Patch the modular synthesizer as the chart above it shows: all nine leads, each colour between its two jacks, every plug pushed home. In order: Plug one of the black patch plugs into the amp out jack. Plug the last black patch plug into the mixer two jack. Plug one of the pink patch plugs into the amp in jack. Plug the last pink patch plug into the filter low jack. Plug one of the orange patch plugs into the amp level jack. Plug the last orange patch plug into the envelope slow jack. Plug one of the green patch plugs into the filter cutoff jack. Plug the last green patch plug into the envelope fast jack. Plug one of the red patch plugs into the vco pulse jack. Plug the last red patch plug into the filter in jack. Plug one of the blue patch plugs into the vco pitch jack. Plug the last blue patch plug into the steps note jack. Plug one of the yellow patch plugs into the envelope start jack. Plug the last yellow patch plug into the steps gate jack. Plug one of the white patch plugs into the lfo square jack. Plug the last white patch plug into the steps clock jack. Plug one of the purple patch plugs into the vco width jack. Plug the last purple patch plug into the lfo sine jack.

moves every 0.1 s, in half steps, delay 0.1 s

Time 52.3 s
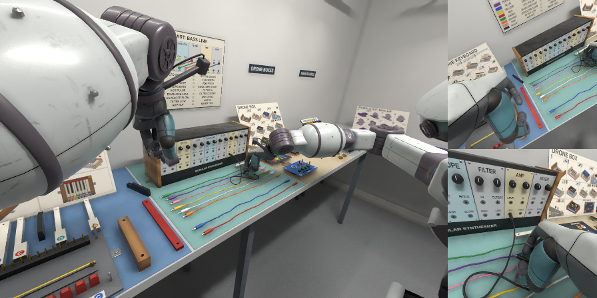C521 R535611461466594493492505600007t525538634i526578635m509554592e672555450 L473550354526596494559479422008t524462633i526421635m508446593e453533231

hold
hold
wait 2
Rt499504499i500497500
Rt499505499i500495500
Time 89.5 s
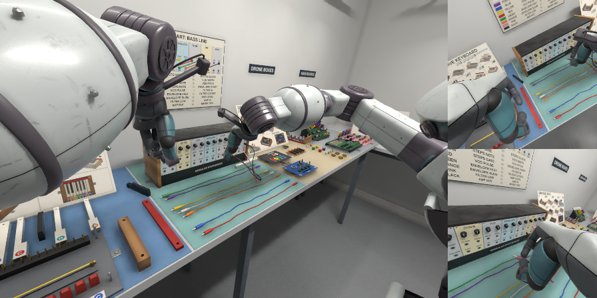C521 R511574427469594516522491597000t524545634i527568636m509556578e623519445 L473550354526596494559479422008t524462633i526421635m508446593e453533231

R551564587511558491500e473482488
R540570590511554491500e461490486
R523564589511550491500e451488483
R497552582507540492500e443500483
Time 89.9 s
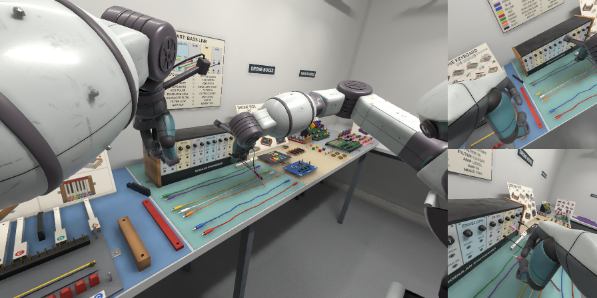C521 R522586446483593533557482580000t524545634i527568636m509556578e619515443 L473550354526596494559479422008t524462633i526421635m508446593e453533231

R474536574506530494500e439516486
R463524558504520496500e443522487
R465516546502512496500e453518489
R476506526502506498500
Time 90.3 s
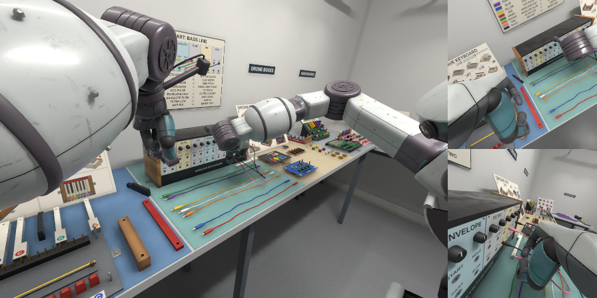C521 R519594461495592539573477564000t524545634i527568636m509556578e608517440 L473550354526596494559479422008t524462633i526421635m508446593e453533231

hold
R498502500
hold
R500502502
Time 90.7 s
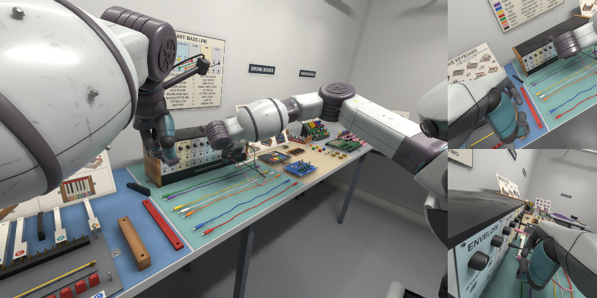C521 R516594464497592539574476562000t524545634i527568636m509556578e604518439 L473550354526596494559479422008t524462633i526421635m508446593e453533231

R497504512498496498500
R491504521494494496500
R489504523494496496500
R489502519496498498500
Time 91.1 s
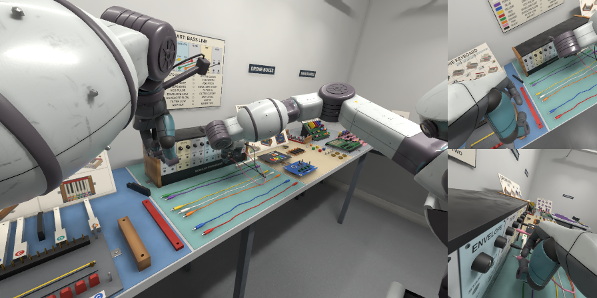C521 R515595467498593538573476564000t524545634i527568636m509556578e604519439 L473550354526596494559479422008t524462633i526421635m508446593e453533231

R491502515498498500500
R493500510i502488493
R494500506
R494500504
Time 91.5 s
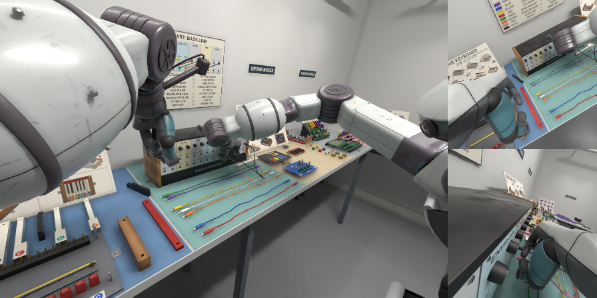C521 R514595470498593536572477566000t524544634i527568636m509556578e604520439 L473550354526596494559479422008t524462633i526421635m508446593e453533231

R496500504
hold
hold
hold
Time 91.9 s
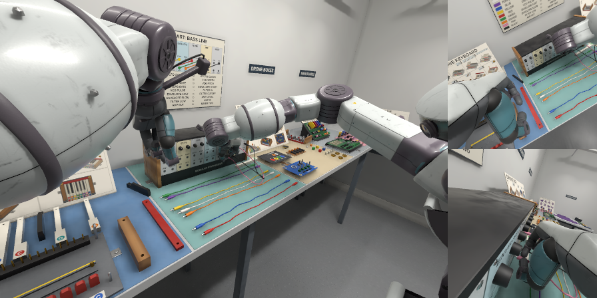C521 R513595470498593536572477566000t524545633i527568636m509556578e603520439 L473550354526596494559479422008t524462633i526421635m508446593e453533231

hold
hold
hold
hold
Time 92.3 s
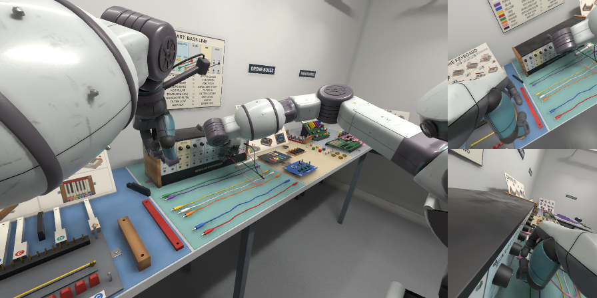C521 R513595470498593536572477566000t524545633i527568636m509556578e603520439 L473550354526596494559479422008t524462633i526421635m508446593e453533231

Rt501515492i503484489m500499501
R498500502498500498500t503524486i505477482m500499502
R496498504t504528483i506473479m500500501
R494498504
R494498504i506473478
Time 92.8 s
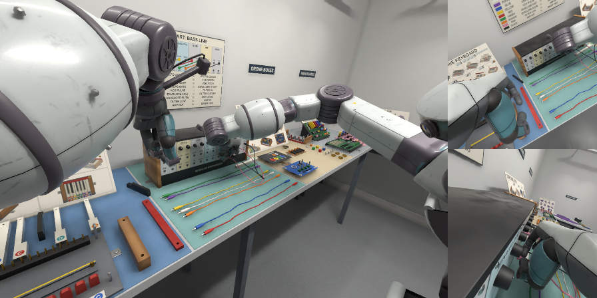C521 R513595471498594535572477566000t524546633i528568636m509555580e603520439 L473550354526596494559479422008t524462633i526421635m508446593e453533231

R494498506m500500499
R494498506
R493498508
R491498511
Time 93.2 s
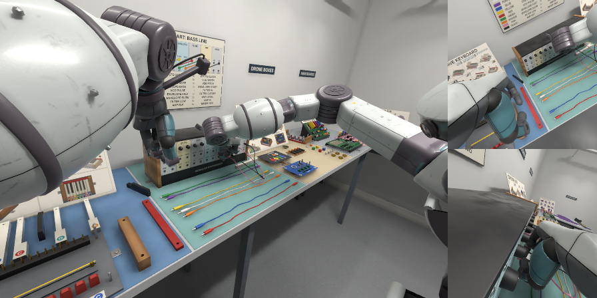C521 R512595471499594535571477566000t523546633i527568636m509556579e602520438 L473550354526596494559479422008t524462633i526421635m508446593e453533231

R491498513e492494494
R491498515
R489498515
R489498515t508527482i506473479
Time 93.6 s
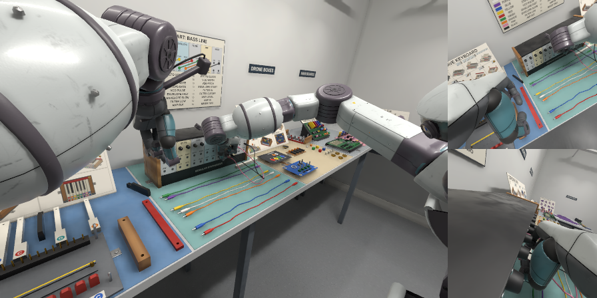C521 R511595472499594535571477566000t520546633i527568636m509556579e601520438 L473550354526596494559479422008t524462633i526421635m508446593e453533231

R491498513500500500500
hold
hold
hold
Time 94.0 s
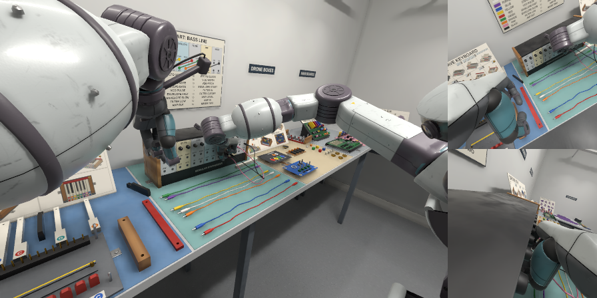C521 R511595473499594535572477566000t519547633i528568637m509556579e601520438 L473550354526596494559480422008t524462633i526421635m508446593e453533231

hold
R493496512
R491496515
R489496517
R487498519
R487498519
R487498519
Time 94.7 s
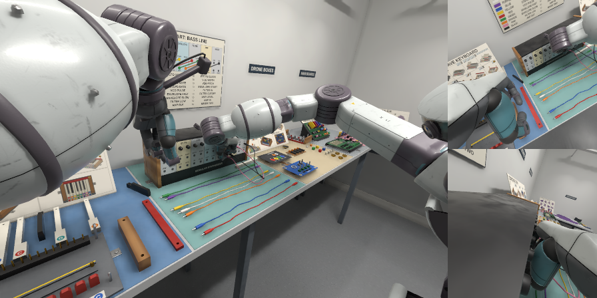C521 R510595473498593536572477565000t519546633i527568637m509556579e600521438 L473550354526596494559480422008t524462633i526421635m508446593e453533231

hold
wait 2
R493498514t506517490i504482488 Lt500503500i499497500
R494498508t501503499i501496499 Lt500505500i499495500
R498500504t500499500i500501500
